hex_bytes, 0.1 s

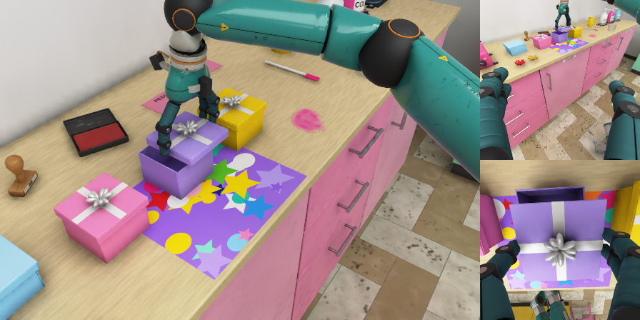R -98 471 636, -10 99 6, 58 0 81, 102, tips 0 -60 146, 12 59 148, -12 59 147. L 74 361 -112, -24 27 93, 97 7 23, 126, tips 0 75 145, 12 -74 147, -12 -74 147. Camera 584, 0 65 76, 100 0 0

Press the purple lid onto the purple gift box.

8008018008008008004F2800800800800800800800800800800800800800800800000800800800800800800800800800
